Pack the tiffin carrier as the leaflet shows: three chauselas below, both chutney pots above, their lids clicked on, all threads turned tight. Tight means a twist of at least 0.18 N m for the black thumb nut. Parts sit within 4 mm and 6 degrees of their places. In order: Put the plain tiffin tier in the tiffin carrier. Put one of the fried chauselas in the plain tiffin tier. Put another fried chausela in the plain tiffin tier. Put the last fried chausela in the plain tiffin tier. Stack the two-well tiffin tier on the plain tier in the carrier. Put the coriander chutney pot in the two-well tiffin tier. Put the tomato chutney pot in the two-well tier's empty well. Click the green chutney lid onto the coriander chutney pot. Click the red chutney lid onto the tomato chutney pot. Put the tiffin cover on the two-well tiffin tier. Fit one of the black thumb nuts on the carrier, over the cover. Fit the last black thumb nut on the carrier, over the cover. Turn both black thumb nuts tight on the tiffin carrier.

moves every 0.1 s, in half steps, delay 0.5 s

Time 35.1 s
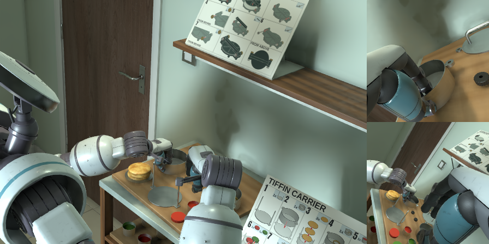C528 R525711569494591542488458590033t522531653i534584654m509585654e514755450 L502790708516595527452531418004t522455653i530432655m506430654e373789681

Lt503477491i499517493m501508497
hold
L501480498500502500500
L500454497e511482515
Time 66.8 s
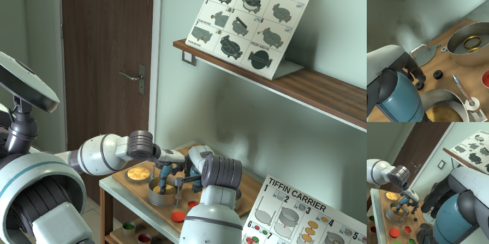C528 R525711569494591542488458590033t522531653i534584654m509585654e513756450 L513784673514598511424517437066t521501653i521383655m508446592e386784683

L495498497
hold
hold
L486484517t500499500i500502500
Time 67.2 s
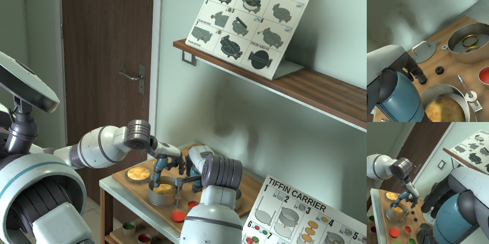C528 R525711569494591542488458590033t522531653i534584654m509585654e514756450 L506777669506600504424507435065t522500653i521383655m508446592e388782685

L468470538t500495500i500505500
L450474563t500492500i500508500
L437488578500502500500t500490500i500510500
L430496585t500489500i500510500e404480532
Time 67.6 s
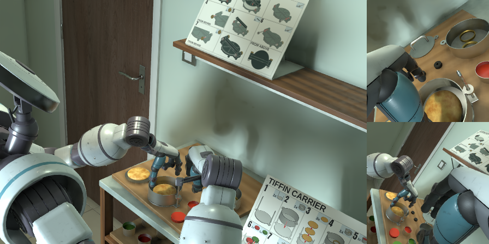C528 R525711569494591542488458590033t522531653i534584654m509585654e514755450 L504777668502600501424502435066t521501653i521383655m508446592e390781685

L430502585t500498500i500502500e402478528
L433516580t500495500i501506500m500500497e401482518
L441532573t499500500i500502500m500500501
L461544548t500497500m500500501
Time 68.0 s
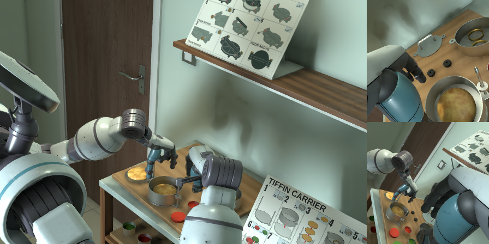C528 R525711569494591542488457590033t522531653i534584654m509585654e514756450 L498772675502600501424502435059t522496653i521388655m508446592e383779688

L483548520t500498500i500502500
L497532505t500494500i500506500m500500498
Lt500499500i499500500m500500501
Li500498500m500500501
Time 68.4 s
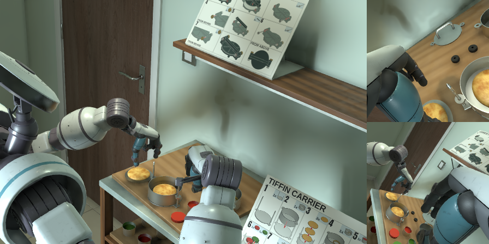C528 R525711569494590542488457590033t522531653i534584654m509585654e513756450 L483773694502600501424502435047t522489653i522396655m508446592e362775694

hold
L501502498
L508510489
L519520477
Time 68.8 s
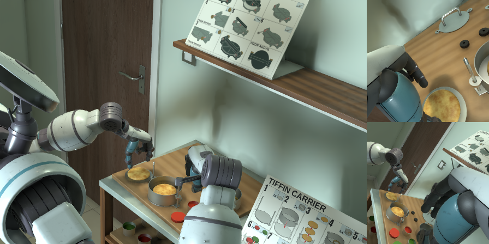C528 R525711569494591542488458590033t522531653i534584654m509585654e514756450 L477782700502600501424502435041t521485653i522401655m508446592e352776693

L527532465500502500500
L529540462
L521540473
L508532489
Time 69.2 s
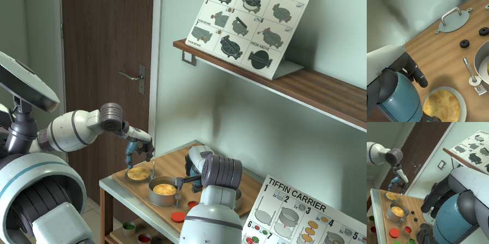C528 R525711569494591542488458590033t522531653i534584654m509585654e514755450 L477782700502600501424502435042t521485653i522399655m508446593e352776693

L494518505
L483506517
L477500525
L478500528
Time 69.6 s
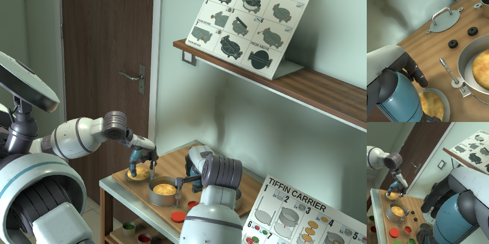C528 R525711569494591542488458590033t522531653i534584654m509585654e514755450 L483788694502600501423502436042t521485653i522399655m508446593e356780690

L478500528
L478500528
L477500525
L481498523t500502500i500498500e476482510
